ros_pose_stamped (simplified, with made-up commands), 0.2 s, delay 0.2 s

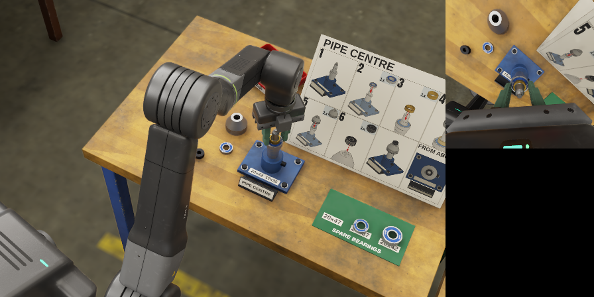R 572 -64 129, 0 0 -100, 67 -74 0, 36. Base. Camera -270 -323 1266, 54 25 -81, 44 -90 1
pose: {position: {x: 0.5720, y: -0.0636, z: 0.1293}, orientation: {x: 0.932, y: 0.361, z: 0.000, w: 0.000}}
gripper: {position: 0.0358}
base: {forward: 0.0000, left: 0.0000, turn_left: 0.000}

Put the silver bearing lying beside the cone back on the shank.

pose: {position: {x: 0.5719, y: -0.0639, z: 0.1390}, orientation: {x: 0.932, y: 0.361, z: -0.001, w: 0.001}}
gripper: {position: 0.0412}
base: {forward: -0.0001, left: 0.0000, turn_left: 0.000}
